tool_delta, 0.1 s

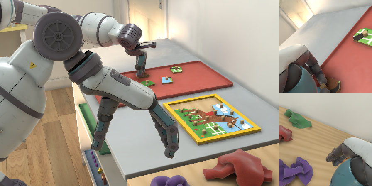R -30 391 636, 0 100 0, 99 0 -12, 119, tips 21 -14 152, 30 130 154, 6 130 155. L -19 643 1654, 1 100 3, -14 3 -99, 0, tips 24 -42 133, 27 -71 135, 9 -54 92. Base. Camera 654, -2 41 91, 100 4 0

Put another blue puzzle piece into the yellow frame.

R500500500 L500500501500500500499t501494496i501505496m500500496
